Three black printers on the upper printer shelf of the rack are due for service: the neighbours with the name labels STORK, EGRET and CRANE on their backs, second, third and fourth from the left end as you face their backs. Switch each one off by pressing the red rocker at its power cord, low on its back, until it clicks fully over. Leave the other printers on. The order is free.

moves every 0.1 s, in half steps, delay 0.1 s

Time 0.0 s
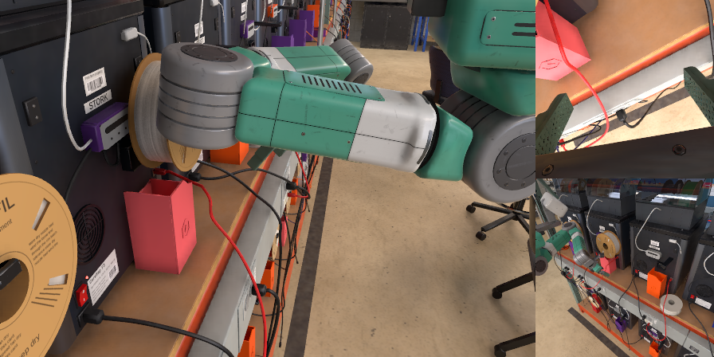C528 R500593445442581510541518590110e483537369

hold
B500496500
B500486500
B500473500
B500460500
B500450500
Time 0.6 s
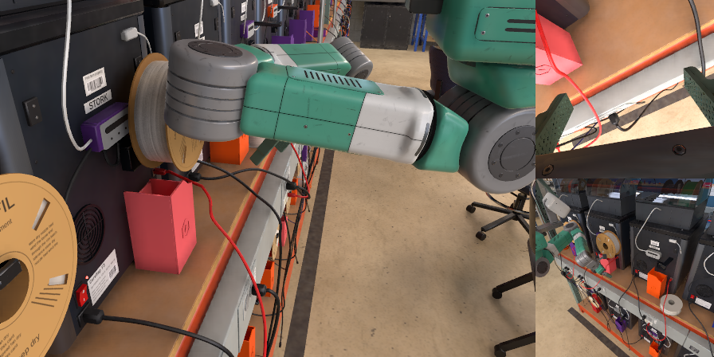C528 R501593452442581511541518590110e484537375

B499443500
B499439500
B500438500
B500441500
B500448501
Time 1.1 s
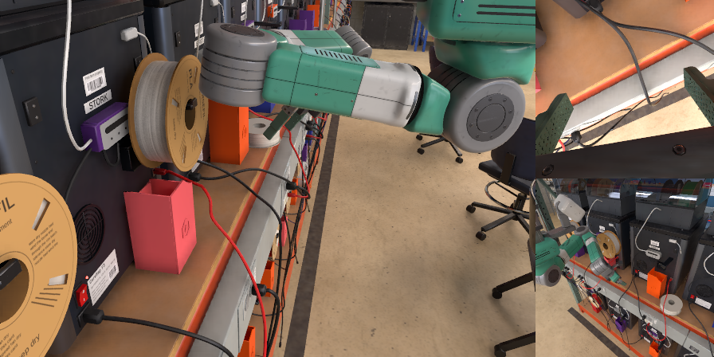C528 R507593484442581511541517590110e490537405

B500456501
B499467500
B499480500
hold
hold
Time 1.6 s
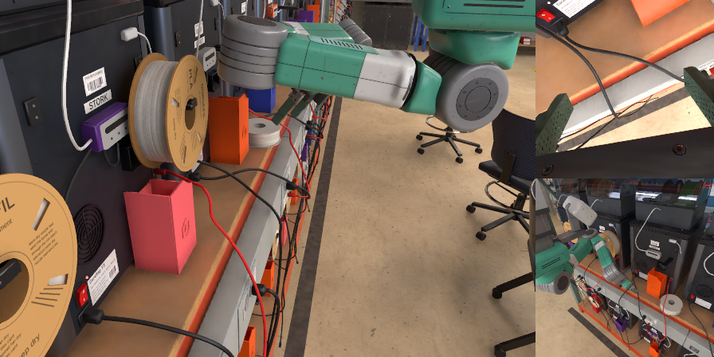C528 R511593503442581510541518590110e494537427

hold
hold
hold
R499500506500500500460
R501496530502500502460e505468533
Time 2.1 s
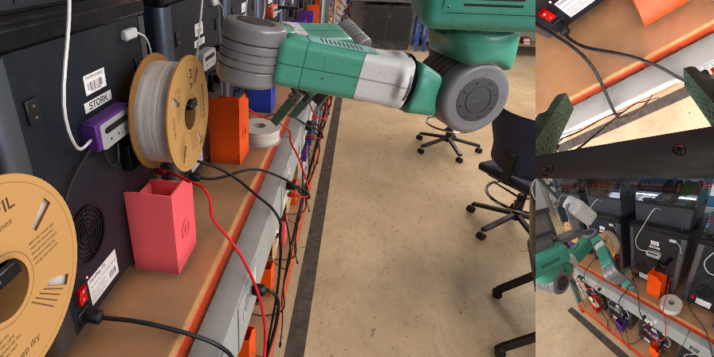C528 R511593502442581510541518590106e494537426

R500490560505500507460e508454563
R500484588507500509460e508472587
R500482604509500511460e509494599
R501482613511500511460e513500600
R499484612511500511476e517500594
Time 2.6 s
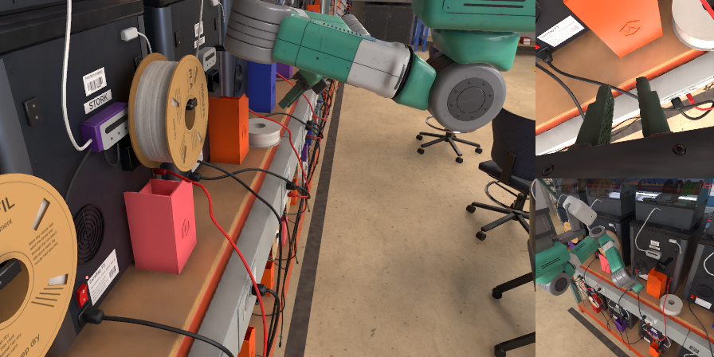C528 R511590523436576514539516591013e496530444

R497486612513500511500e522502588
R493490612513500509500e524506583
R491492614513500509500
R487496611513502509500
R483502613513502509500
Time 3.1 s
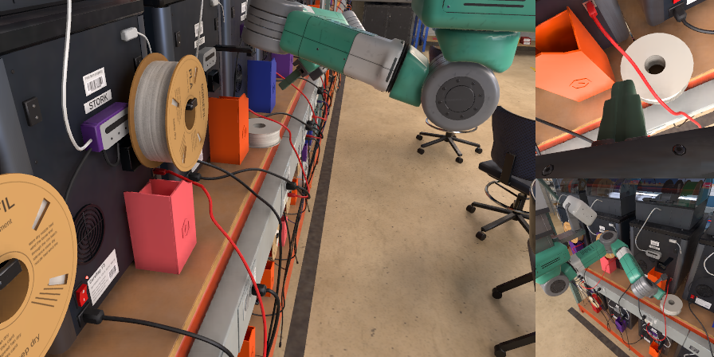C528 R510587553430568522537509592000e502531468

R477504610513502509500
R476510606513502509500e533518559
R472512600511504509500e535524560
R476510584509504507500e526534545
R480510566510502505500e519534532
